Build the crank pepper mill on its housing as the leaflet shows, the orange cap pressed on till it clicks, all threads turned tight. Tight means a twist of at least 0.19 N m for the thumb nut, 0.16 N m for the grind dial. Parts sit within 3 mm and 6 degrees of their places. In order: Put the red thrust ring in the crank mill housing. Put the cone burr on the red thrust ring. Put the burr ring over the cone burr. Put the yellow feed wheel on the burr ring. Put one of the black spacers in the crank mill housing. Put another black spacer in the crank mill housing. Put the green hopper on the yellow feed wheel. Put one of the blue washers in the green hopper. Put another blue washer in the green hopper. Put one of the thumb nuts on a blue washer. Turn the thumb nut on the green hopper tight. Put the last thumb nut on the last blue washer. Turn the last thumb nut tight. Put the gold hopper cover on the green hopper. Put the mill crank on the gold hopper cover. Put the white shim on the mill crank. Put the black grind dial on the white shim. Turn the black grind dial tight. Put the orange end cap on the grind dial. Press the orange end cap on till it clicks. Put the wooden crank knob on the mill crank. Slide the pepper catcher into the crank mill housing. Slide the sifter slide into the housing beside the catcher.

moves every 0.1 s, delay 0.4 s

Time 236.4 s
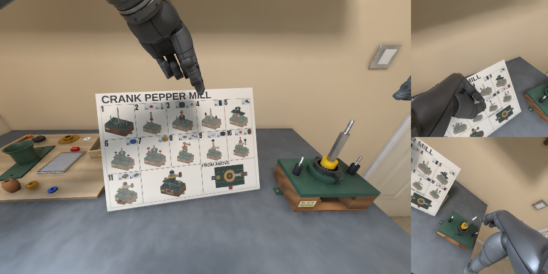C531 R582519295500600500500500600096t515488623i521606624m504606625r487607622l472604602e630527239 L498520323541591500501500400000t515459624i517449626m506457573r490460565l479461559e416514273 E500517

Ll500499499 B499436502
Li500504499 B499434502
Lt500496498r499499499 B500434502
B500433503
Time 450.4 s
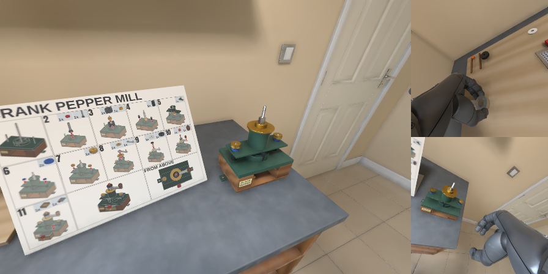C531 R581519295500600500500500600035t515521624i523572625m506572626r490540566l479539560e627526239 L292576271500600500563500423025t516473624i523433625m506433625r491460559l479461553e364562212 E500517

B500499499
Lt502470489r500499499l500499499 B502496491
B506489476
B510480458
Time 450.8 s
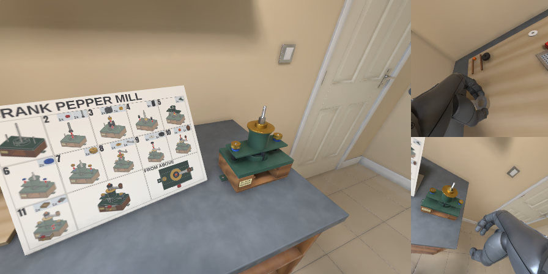C531 R581519295500600500500500600035t515521624i523572625m506572626r490540566l479539560e627526239 L292575271500600500563500423025t515473624i523433625m506433625r490459557l479459552e364561214 E500517

B513472443
B514468433
B515466429
B515467431
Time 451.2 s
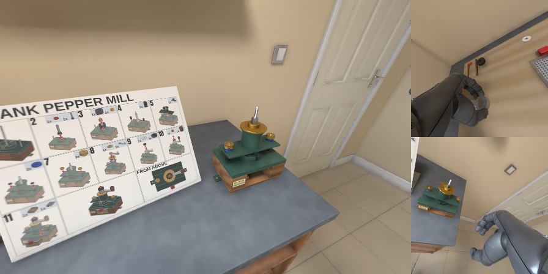C531 R582518295501600500500500600035t515521624i523572625m506572626r490540566l479539560e627526241 L293576271501600501563500423025t515473624i523433625m506433625r490458556l478458551e364561212 E500517

B513470439
B510476451
B507484467
B504493484
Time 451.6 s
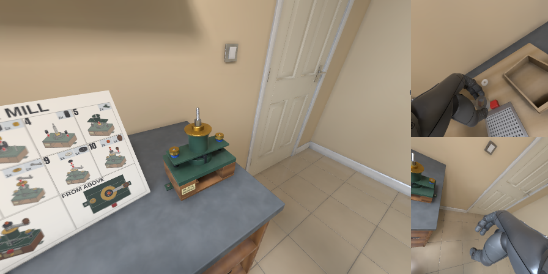C532 R582519295500600500500500600035t515521624i523572625m506572626r490540566l479539560e627526239 L292574271500600500563500423025t515473624i523433625m506433625r490458556l478458551e363561213 E500517

hold
hold
hold
hold
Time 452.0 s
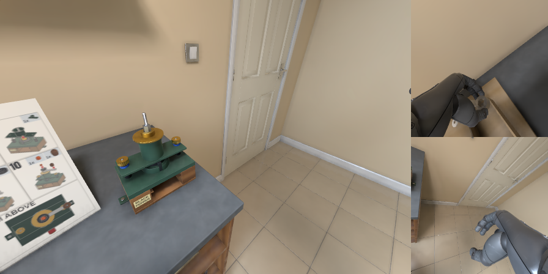C532 R581519295500600500500500600035t515521624i523572625m506572626r490540566l479539560e626526239 L292574271500600500563500423025t515473624i523433625m506433625r490458556l478458551e362561213 E500517

hold
hold
hold
hold
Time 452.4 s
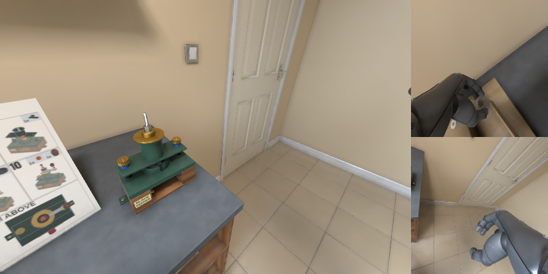C531 R581519295500600500500500600035t515521624i523572625m506572626r490540566l479539560e627526239 L292575271501600500563500423025t515473624i523433625m506433625r490458556l478458551e364561214 E500517

L508487502500502500500
L517475505500503500500
L526462508500505501500
L531456508500506501500
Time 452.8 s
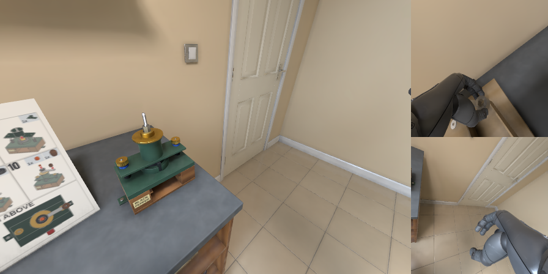C531 R581519295500600500500500600035t515521624i523572625m506572626r490540566l479539560e627526239 L292575271500600500563500423025t515473624i523433625m506433625r490458556l478458551e364561214 E500517

L534452510500507501500
L535450510500507500500
L534451510499507500500
L535451510500507500500
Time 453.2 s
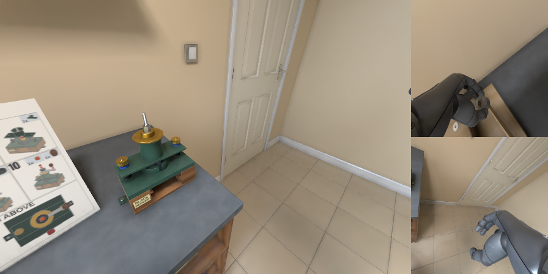C531 R581519295500600500500500600035t515521624i523572625m506572626r490540566l479539560e627526239 L301563274500600500559500419025t515473624i523433625m506433625r490458556l478458551e364559215 E500517

L536453511500507500500
L539454511500508500500
L543459511499510501500e506477515
L547464511499511501500e506482509
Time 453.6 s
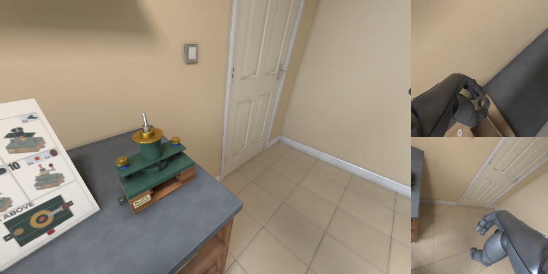C531 R581519295500600500500500600035t515521624i523572625m506572626r490540566l479539560e627526239 L312546277500600500552500414025t515473624i523433625m506433625r490458556l478458551e364554221 E500517

L551472511500513501500e504487502
L554477512500514500500e503487497
L556483511500515500500e502490494
L558485512500516500500e502489497
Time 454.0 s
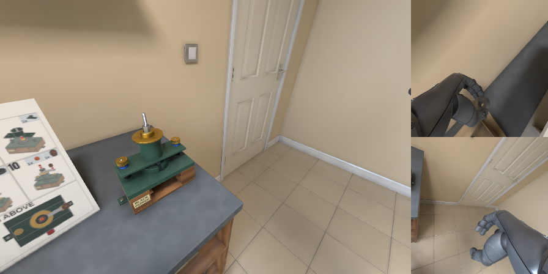C531 R581519295500600500500500600035t515521624i523572625m506572626r490540566l479539560e627526239 L330528283499600500539500408025t515473624i523433625m506433625r490458556l478458551e367543228 E500517

L558488512500516500500e503493502
L558487513501516500500e504491506
L557488512501516500500
L557487512500516500500
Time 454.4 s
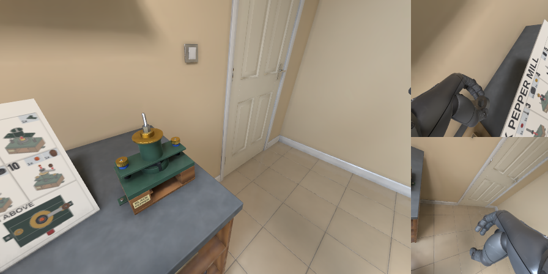C531 R581519295500600500500500600035t515521624i523572625m506572626r490540566l479539560e627526239 L349522287498600500523500403025t515473624i523433625m506433625r490458556l478458551e367540228 E500517

L558488512500516500500
L558488512501516500500
L558488512501516500500
L557487512500516500500
